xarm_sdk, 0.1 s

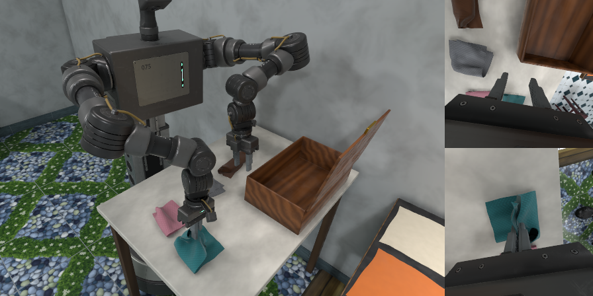R 548 -141 81, 9 -9 -99, 14 -98 10, 3. L 464 120 186, 13 2 -99, 98 14 13, 45. Base. Camera 1045 -458 822, -63 52 -57, 61 79 4
right.set_servo_cartesian([548.5, -140.6, 80.6, 174.0, -4.4, 8.4])
right.set_gripper_position(20)
left.set_servo_cartesian([463.6, 119.7, 186.4, 172.3, 0.2, 98.0])
left.set_gripper_position(349)
base.move(0.0, 0.0, 0.0)

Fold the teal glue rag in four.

right.set_servo_cartesian([546.1, -122.9, 66.7, 167.3, -4.9, 8.9])
right.set_gripper_position(0)
left.set_servo_cartesian([463.6, 119.3, 186.5, 172.3, 0.2, 98.0])
base.move(-0.1, 0.0, 0.0)
